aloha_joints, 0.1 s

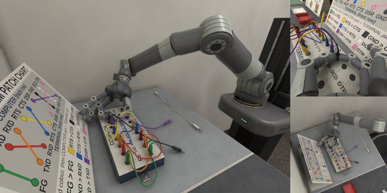R joints -11 53 -48 86 64 111 -72, 761 -2 875, 44 77 -47, 88 -48 3, 4, tips 0 -17 159, 30 95 176, 0 10 161, -30 95 176. Torso joints 571. Base. Camera 766 480 1213, -26 -85 -46, -96 29 1
[-0.191, 0.919, -0.846, 1.509, 1.117, 1.931, -1.258, 0.02, 0.000, -0.017, 0.159, 0.030, 0.095, 0.176, 0.000, 0.010, 0.161, -0.030, 0.095, 0.176, 0.571, 0.000, 0.000, 0.000]

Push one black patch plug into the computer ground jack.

[-0.190, 0.925, -0.843, 1.507, 1.119, 1.925, -1.253, 0.00, 0.000, -0.018, 0.159, 0.030, 0.096, 0.176, 0.000, 0.010, 0.161, -0.030, 0.095, 0.176, 0.570, 0.000, 0.000, 0.000]
